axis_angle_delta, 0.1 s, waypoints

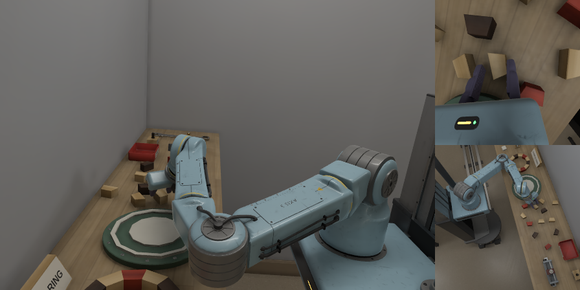R 530 -190 887, 32 -53 -79, -85 -52 1, 40. Camera 426 729 1315, -3 -96 -29, -100 1 8

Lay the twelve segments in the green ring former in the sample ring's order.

position: 0.4 -0.4 -1.0; rotation: 0.97 -0.12 -0.23 0.9
